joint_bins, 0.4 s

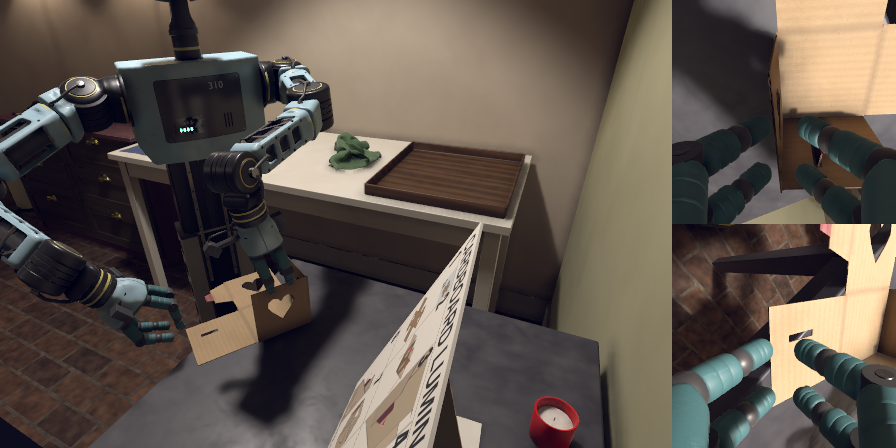R joints 56 60 -73 91 109 -62 -73, 479 -200 54, -1 61 -80, -1 80 61, 13, tips 19 -15 131, 19 15 131, -19 14 131, -19 -14 131. L joints 88 -6 -97 49 84 -93 52, 544 -9 126, 2 21 -98, -100 5 -1, 16, tips 18 16 131, 19 -16 131, -19 -16 131, -19 16 131. Torso joints 857. Base. Camera 1143 -197 567, -78 41 -47, 48 88 -3

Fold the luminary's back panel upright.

127 127 129 127 127 128 127 29 128 128 128 128 128 128 128 128 128 128 128 128 134 146 129 176 132 123 57 35 128 128 128 128 128 128 128 128 128 128 128 128 129 128 128 128
